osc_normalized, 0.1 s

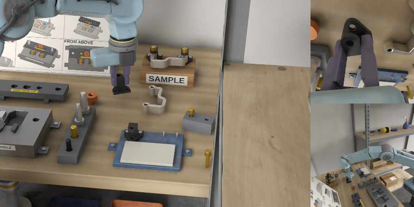R 662 -317 64, 0 1 -100, 38 -92 -1, 20. Camera -437 -496 719, 83 8 -55, 10 -100 1

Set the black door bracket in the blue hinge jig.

[-0.049, -0.036, 0.035, 0.000, 0.001, 0.258, 1.00]
